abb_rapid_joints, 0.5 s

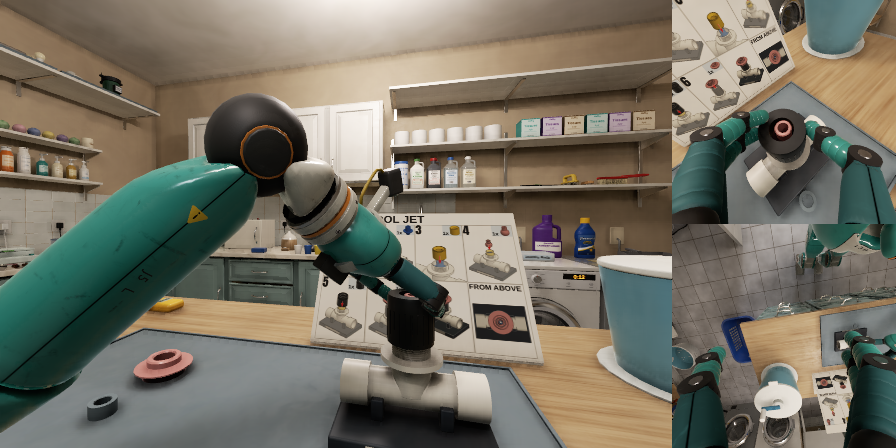R joints -6 146 44 78 144 -113 -62, 320 -300 493, 1 0 -100, 0 100 0, 126, tips 0 -75 146, 12 74 147, -12 74 147. L joints 46 28 -22 119 -148 84 -78, 535 62 166, 69 -40 -60, -60 -79 -16, 42, tips 0 31 146, 12 -24 145, -12 -33 147. Torso joints 486. Base. Head 20 1. Camera 193 31 255, 94 34 -2, 34 -94 0
T_ROB_R: MoveAbsJ [-5.8,145.7,44.4,78.0,143.9,-112.5,-62.3], vmax, fine, tool0;
T_ROB_R: g_MoveTo 126.1;
T_ROB_R: Set_thumb [0.0,-74.9,145.6];
T_ROB_R: Set_index [11.5,73.6,146.7];
T_ROB_R: Set_middle [-11.5,73.6,146.7];
T_ROB_L: MoveAbsJ [46.1,28.2,-22.3,119.0,-147.8,84.0,-78.1], vmax, fine, tool0;
T_ROB_L: g_MoveTo 42.3;
T_ROB_L: Set_thumb [0.0,30.8,145.6];
T_ROB_L: Set_index [11.5,-24.4,145.4];
T_ROB_L: Set_middle [-11.5,-32.7,146.8];
Set_torso [486.4];
Set_base [0.0,0.0,0.0];
Set_head [19.9,1.2];

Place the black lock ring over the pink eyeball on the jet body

T_ROB_L: MoveAbsJ [45.1,28.2,-22.9,118.7,-148.5,82.7,-78.3], vmax, fine, tool0;
T_ROB_L: g_MoveTo 27.2;
T_ROB_L: Set_thumb [0.0,25.2,144.8];
T_ROB_L: Set_index [11.5,-23.5,145.4];
T_ROB_L: Set_middle [-11.5,-24.3,145.9];
Set_base [0.0,0.1,0.0];
Set_head [19.7,1.1];
